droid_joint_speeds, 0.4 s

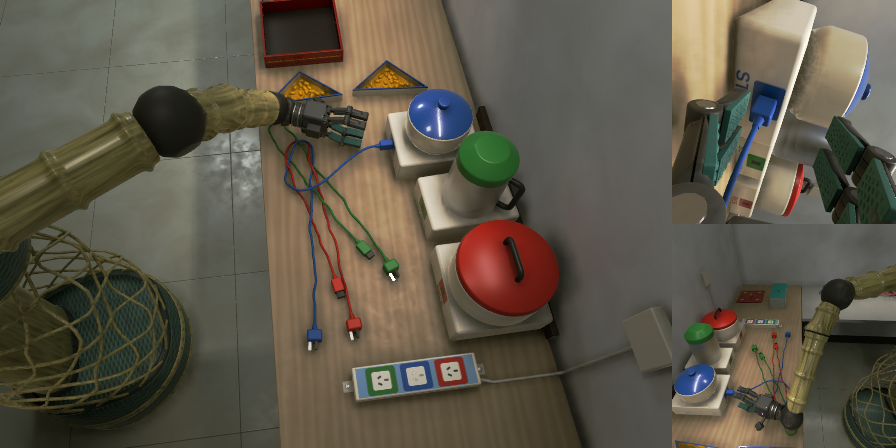R joints 95 -17 29 63 -133 -84 -131, 966 89 79, 85 -52 -10, 8 -5 100, 66. Torso joints 696. Camera 661 -609 1092, 14 41 -90, 95 -32 1

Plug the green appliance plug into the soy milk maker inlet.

[0.02, 0.01, 0.02, 0.02, 0.02, -0.01, 0.02, 0.41, 0.001]
